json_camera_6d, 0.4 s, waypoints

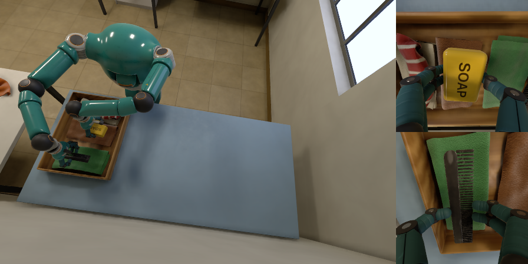R -670 130 971, -10 37 92, 16 -91 38, 33, tips 0 -26 129, 12 24 130, -12 24 130. L -571 -15 1020, -11 38 92, -18 90 -39, 59, tips 0 40 145, 12 -36 147, -12 -37 147. Base. Camera 1117, 10 -37 -92
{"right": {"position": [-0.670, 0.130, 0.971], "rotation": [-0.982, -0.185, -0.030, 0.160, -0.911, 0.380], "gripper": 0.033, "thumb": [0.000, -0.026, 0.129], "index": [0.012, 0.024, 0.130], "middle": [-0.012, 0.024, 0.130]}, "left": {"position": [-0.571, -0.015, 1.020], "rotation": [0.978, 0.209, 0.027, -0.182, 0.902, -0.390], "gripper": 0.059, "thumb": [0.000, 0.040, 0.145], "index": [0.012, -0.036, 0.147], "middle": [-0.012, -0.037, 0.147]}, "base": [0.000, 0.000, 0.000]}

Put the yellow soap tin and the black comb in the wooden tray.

{"right": {"position": [-0.670, 0.129, 0.971], "rotation": [-0.983, -0.183, -0.033, 0.157, -0.911, 0.382], "gripper": 0.020, "thumb": [0.000, -0.024, 0.128], "index": [0.012, 0.022, 0.129], "middle": [-0.012, 0.020, 0.128]}, "left": {"position": [-0.570, -0.015, 1.019], "rotation": [0.979, 0.202, 0.024, -0.176, 0.904, -0.390], "gripper": 0.044, "thumb": [0.000, 0.014, 0.139], "index": [0.012, -0.015, 0.143], "middle": [-0.012, -0.017, 0.143]}, "base": [0.000, -0.020, 0.000]}
